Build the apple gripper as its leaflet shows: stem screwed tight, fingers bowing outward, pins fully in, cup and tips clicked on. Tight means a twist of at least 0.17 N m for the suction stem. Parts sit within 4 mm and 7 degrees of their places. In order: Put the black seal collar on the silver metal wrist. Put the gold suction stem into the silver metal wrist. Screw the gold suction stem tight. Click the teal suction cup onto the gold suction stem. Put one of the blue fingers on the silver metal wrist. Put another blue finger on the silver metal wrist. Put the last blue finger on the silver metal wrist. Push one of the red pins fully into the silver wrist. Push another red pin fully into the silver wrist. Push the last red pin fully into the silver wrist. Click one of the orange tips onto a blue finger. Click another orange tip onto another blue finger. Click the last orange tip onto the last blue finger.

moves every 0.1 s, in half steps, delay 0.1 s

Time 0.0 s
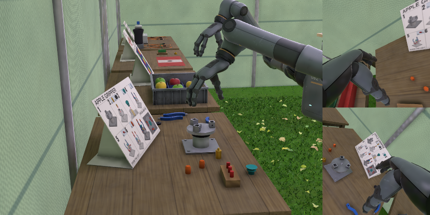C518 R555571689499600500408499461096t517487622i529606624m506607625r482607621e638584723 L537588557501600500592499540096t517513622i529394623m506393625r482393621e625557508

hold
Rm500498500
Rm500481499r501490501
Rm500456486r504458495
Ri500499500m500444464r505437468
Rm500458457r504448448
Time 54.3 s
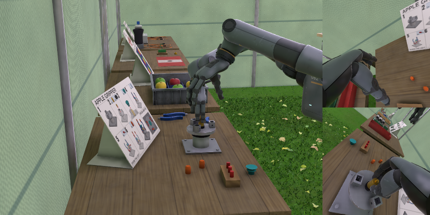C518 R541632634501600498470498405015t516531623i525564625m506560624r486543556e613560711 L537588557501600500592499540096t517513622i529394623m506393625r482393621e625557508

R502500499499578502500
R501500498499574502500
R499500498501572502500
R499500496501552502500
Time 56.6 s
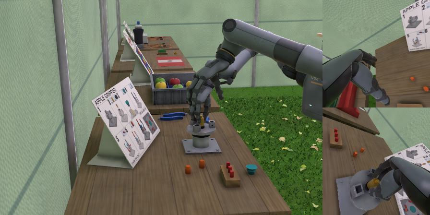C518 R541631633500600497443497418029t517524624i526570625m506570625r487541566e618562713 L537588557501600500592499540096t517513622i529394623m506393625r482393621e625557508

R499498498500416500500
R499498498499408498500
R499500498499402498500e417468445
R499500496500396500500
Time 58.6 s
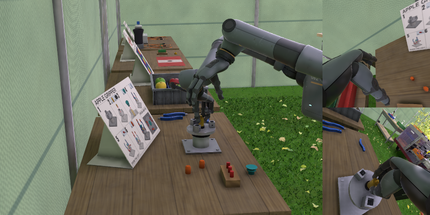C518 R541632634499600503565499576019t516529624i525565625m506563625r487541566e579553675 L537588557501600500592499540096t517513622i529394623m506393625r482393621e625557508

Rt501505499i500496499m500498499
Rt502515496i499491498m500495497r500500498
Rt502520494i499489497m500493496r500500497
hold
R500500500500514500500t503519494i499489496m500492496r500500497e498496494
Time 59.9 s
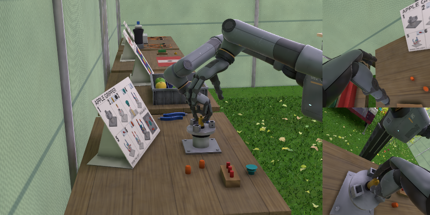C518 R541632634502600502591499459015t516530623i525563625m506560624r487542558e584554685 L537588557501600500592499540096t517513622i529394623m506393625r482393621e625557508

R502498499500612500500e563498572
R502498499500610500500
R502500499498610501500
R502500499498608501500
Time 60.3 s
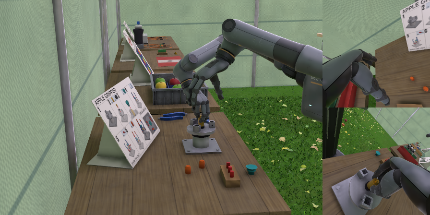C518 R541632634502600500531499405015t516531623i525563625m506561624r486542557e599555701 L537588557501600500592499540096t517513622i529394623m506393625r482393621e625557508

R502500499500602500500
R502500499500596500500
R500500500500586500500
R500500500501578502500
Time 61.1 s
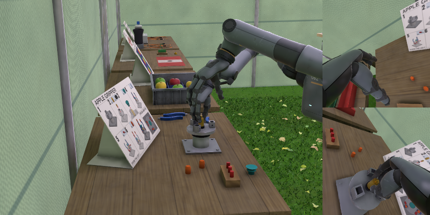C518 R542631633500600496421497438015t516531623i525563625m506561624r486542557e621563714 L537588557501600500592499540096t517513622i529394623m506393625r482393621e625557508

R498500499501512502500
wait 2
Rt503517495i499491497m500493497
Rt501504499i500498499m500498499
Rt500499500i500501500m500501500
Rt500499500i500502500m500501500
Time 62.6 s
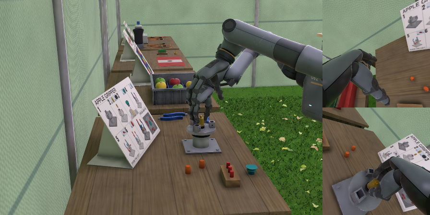C518 R542631633499600496419496441030t517523624i526570625m506569624r487540565e621563714 L537588557501600500592499540096t517513622i529394623m506393625r482393621e625557508

R500500500502440499500
R498500501500428500500
R500498500499426498500
R499498498499424498500
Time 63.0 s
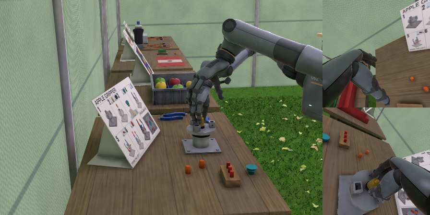C518 R541632634500600497456497410030t517523624i526570625m506569624r487540566e617562713 L537588557501600500592499540096t517513622i529394623m506393625r482393621e625557508

R499498498500414500500
R501500498500406500500
R501498498500398500500e413466438
R499500498502392499500
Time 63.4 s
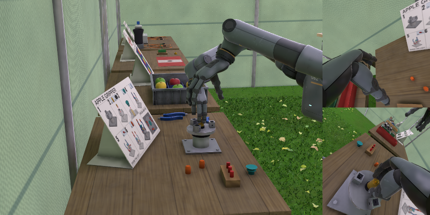C518 R541632634501600498520498402030t517523624i526570625m506569624r487540566e602556704 L537588557501600500592499540096t517513622i529394623m506393625r482393621e625557508

R499498498502388499500
R501502498501388498500e420492418
R500502500502388499500
R502502501504390499500e445498426
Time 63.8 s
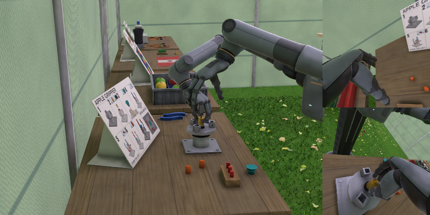C518 R541632634502600500586499448030t517523624i526570625m506569624r487540566e586554687 L537588557501600500592499540096t517513622i529394623m506393625r482393621e625557508

R502502501504390501500
R501500502504388501500e469498446
R501500502504388501500
R501500502504390501500e488494470
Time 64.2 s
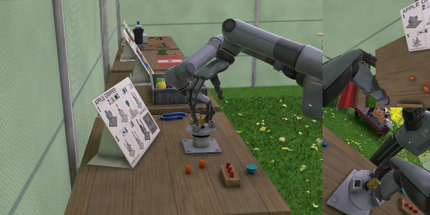C518 R541632634501600501596499527030t517523624i526570625m506569624r487540566e579554676 L537588557501600500592499540096t517513622i529394623m506393625r482393621e625557508

R501502502504402501500
R501500502502420501500t500503500i500498500m500498500
R501500502502452501500t500506500i500495500m500495500
hold
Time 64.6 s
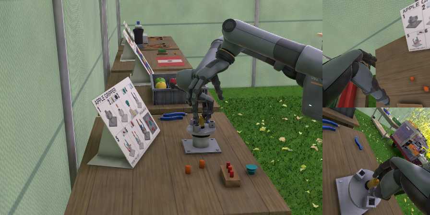C518 R541632634500600502568498574027t517525624i526569625m506568624r487540566e578553675 L537588557501600500592499540096t517513622i529394623m506393625r482393621e625557508

Rt500505500i500495500m500495500
Rt500504500i500495500m500495500
Rt500499500i500499500m500495500
Rt500501500i500498500m500499500
Rt501511497i500494498m500497498r500500499
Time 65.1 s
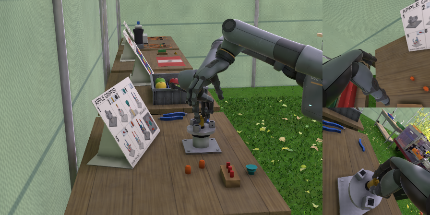C518 R541632634499600503565498576019t517528624i525565625m506562625r487540566e579553675 L537588557501600500592499540096t517513622i529394623m506393625r482393621e625557508

Rt502521494i499490497m500493496r500500497
Rt503524491i499488496m500491495
R500498500500504500500t503523492m500491496r500500497
R500498500500526500500t503523492i499487496m500490496r500500497e499496496
R500498500500556500500t503523492
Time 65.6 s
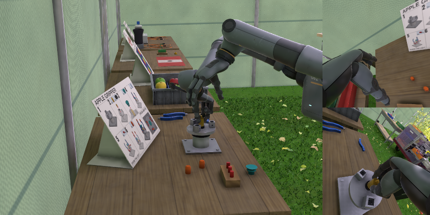C518 R541632634499600503568498574015t516531623i525564625m506561624r487540563e578553674 L537588557501600500592499540096t517513622i529394623m506393625r482393621e625557508

R500498500500582500500r500500497
R501498502500600500500t504525490i499486495m500489495r500500497e507504517
R502498501498610501500
R502498499498612501500r500501498e523500541
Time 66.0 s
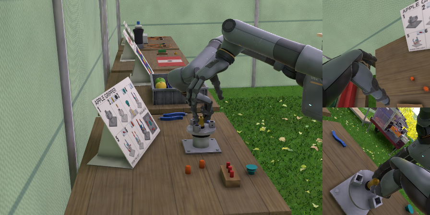C518 R540632634501600503598499519015t516531623i525564625m506561624r487540559e580554678 L537588557501600500592499540096t517513622i529394623m506393625r482393621e625557508

R502498499498610501500
R502498499500608500500
R502498499499610498500r500501499e556498570
R502498499498610499500
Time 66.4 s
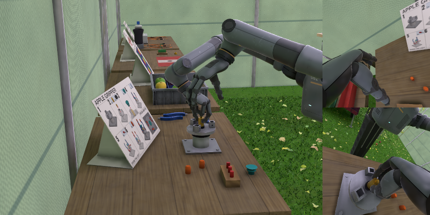C518 R541632634502600502580499440014t516531623i525563625m506560624r487541558e588554691 L537588558501600500592499540096t517513622i529394623m506393625r482393621e625557508

R502498499498610501500
R502498499500610500500
R502498499500604500500
R502500499500598500500
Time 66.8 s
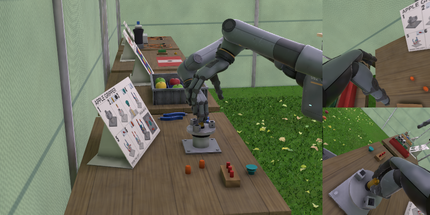C518 R541632634502600499512499401014t516531623i525563625m506560624r487542557e605557706 L537588558501600500592499540096t517513622i529394623m506393625r482393621e625557508

R502500499501592502500
R502500499501584502500
R500500500501578502500e547522523
R499500498501574502500
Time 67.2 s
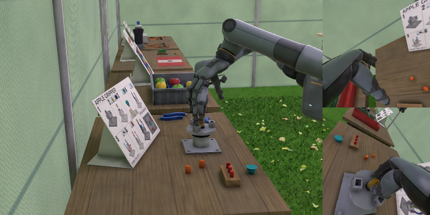C518 R541632634501600497449498414014t516531623i525563625m506561624r487542557e619563714 L537588557501600500592499540096t517513622i529394623m506393625r482393621e625557508

R499500498501570502500
R499498498499550502500
hold
hold
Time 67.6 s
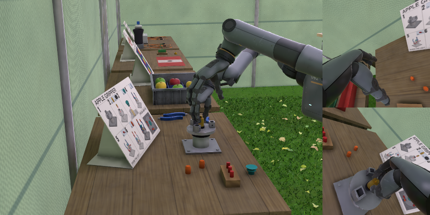C518 R542632633499600495418496442014t516531623i525563624m506560624r487542557e622564715 L537588557501600500592499540096t517513622i529394623m506393625r482393621e625557508

R498498499502500499500
hold
hold
Rt505524492i499488496m500491496r500501500
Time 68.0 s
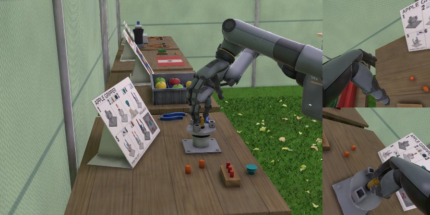C518 R542632633499600495418497443015t516531623i525563624m506560624r487542557e622563715 L537588557501600500592499540096t517513622i529394623m506393625r482393621e625557508

Rt502511497i500494498m500496498
Rt500499500i500501500m500501500r500499500
Rr500499500
Rt500499500i500502500m500502500
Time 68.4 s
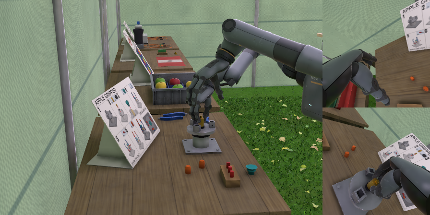C518 R542631633499600495418497443018t515528624i525564625m506562624r487542557e621563715 L537588557501600500592499540096t517513622i529394623m506393625r482393621e625557508

Rt500499500i500502500m500502500
R500500500t500498499i500504500m500504500
Rt501496499i500504500m500506500r500499504
Rr500499505
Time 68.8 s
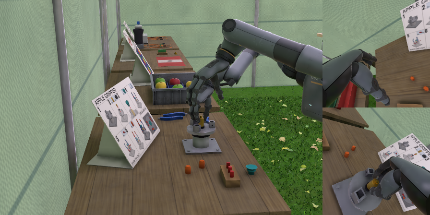C518 R542631633499600496418497443025t515525623i525568625m506566624r487541558e621563714 L537588557501600500592499540096t517513622i529394623m506393625r482393621e625557508

Rt501498500r500499505
Rt501500501m500502501r500500506
R500500500500478500500r500500505
R500500500500450500500
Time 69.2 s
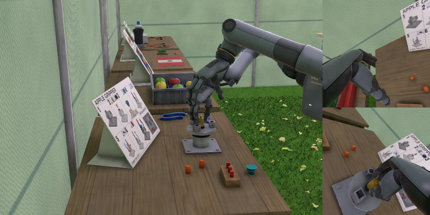C518 R542632633499600496422497438029t517524624i526569625m506569625r487540565e621563714 L537588557501600500592499540096t517513622i529394623m506393625r482393621e625557508

R500500500500432500500
R500500500500426500500
R499498498500426500500
R499498498500420500500
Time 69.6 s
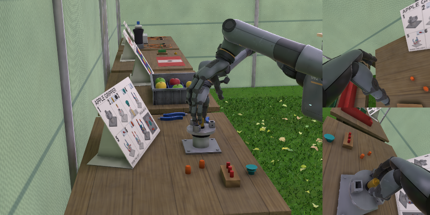C518 R541632634500600497462497408029t517524624i526569625m506570625r487540566e615561712 L537588557501600500592499540096t517513622i529394623m506393625r482393621e625557508

R499498498500410500500
R499498498500400500500
R499498498502394499500
R499500498502390499500e411474420
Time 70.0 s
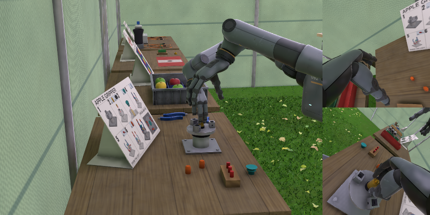C518 R541632634501600499530499405029t517524624i526569625m506570625r487540566e600556702 L537588557501600500592499540096t517513622i529394623m506393625r482393621e625557508

R501500498501388498500
R499498498502390499500
R502502499502388499500e438500423
R502502501504388499500
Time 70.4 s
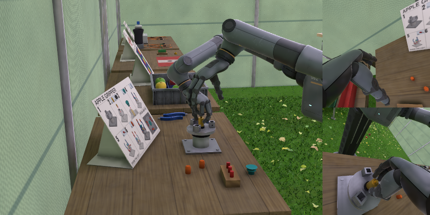C518 R541632634502600500591499458029t517524624i526569625m506570625r487540566e584554685 L537588557501600500592499540096t517513622i529394623m506393625r482393621e625557508

R500500500504390501500e463498439
R500500500504388501500
R501500502504388501500e484492463
R501502504504396501500
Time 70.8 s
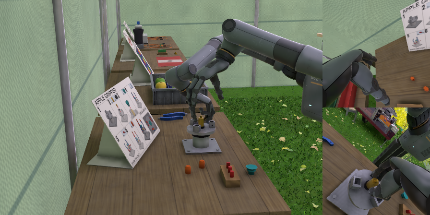C518 R541632634501600502593498537029t517524624i526569625m506570625r487540566e579553675 L537588557501600500592499540096t517513622i529394623m506393625r482393621e625557508

R501500502502412501500
R501500502502436501500t500506500i500495500m500494500
R499500502502468501500
Rm500494500
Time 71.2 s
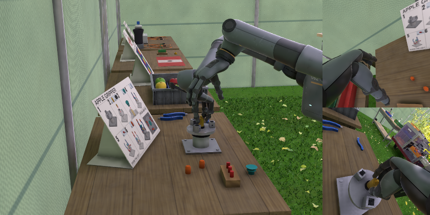C518 R541632634500600503565498576021t517528624i525566625m506565625r487540566e578553675 L537588557501600500592499540096t517513622i529394623m506393625r482393621e625557508

Ri500495500m500494500
Rt500499500i500499500m500494500
Rt500504499i500498499m500498499
Rt501514496i500494498m500495497r500500498
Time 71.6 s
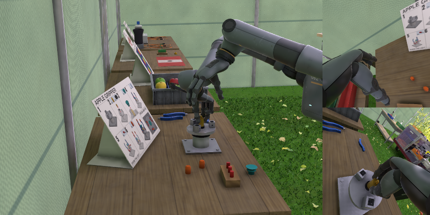C518 R541632634500600503565498576018t517528624i525564625m506561626r487540566e578553675 L537588557501600500592499540096t517513622i529394623m506393625r482393621e625557508

Rt502524492i499490497m500491495r500500497
R500498500500512500500t502519494i499491498m500492496
R500498500500534500500r500500497e499498496
R500498500500558500500i499491497m500492496r500500497
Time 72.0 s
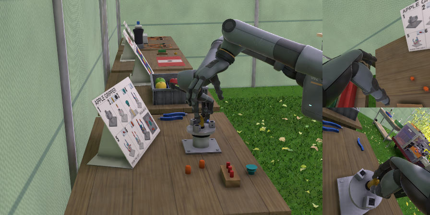C518 R541632634500600503573498568015t516531623i525564625m506561624r487540563e578553674 L537588557501600500592499540096t517513622i529394623m506393625r482393621e625557508

R500498500500578500500t503519494i499490497m500491496
R500498500498590501500r500500497e506502515
R502498499498592501500t504521493i499489497m500490496
R502498499500592500500t504524491i499488496m500489495r500501497
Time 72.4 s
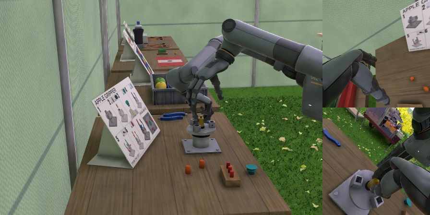C518 R541632634501600503599499512015t516531623i525564625m506561624r487541560e579553677 L537588557501600500592499540096t517513622i529394623m506393625r482393621e625557508

R502498499499594498500t504525491i499487496e523500541
R502498499498594501500r500501498
R502498499498592501500r500501499
R502498499498586501500e545496554
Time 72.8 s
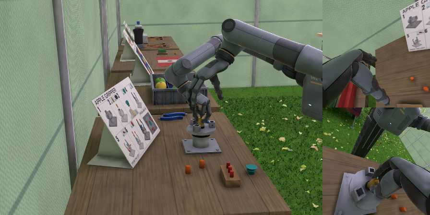C518 R541632634502600501584499445015t517531623i525563625m506560624r487542557e586554688 L537588557501600500592499540096t517513622i529394623m506393625r482393621e625557508

R502498499499574498500
R502498499500552500500
R503498497500524500500
R503498497
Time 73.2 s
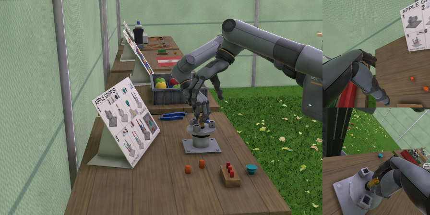C518 R541632634502600500556499417015t516530623i525563625m506560624r487542557e593554695 L537588557501600500592499540096t517513622i529394623m506393625r482393621e625557508

hold
hold
R501498498500514500500
R501498498500532500500
R502498499500544500500
